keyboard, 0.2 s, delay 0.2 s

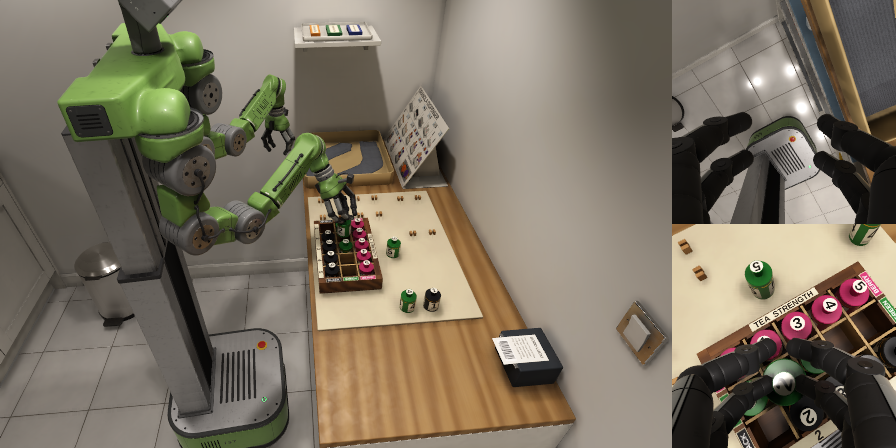R 39 841 1066, 46 86 -21, -41 0 -91, 7, tips 18 -13 144, 18 10 144, -18 16 146, -18 -16 146. L -230 855 1528, 0 100 -1, 93 0 -37, 54, tips 18 35 147, 18 -35 146, -18 -35 146, -18 35 147. Base. Camera 992, 0 63 77, 100 0 0

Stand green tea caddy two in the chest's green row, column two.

R> f10
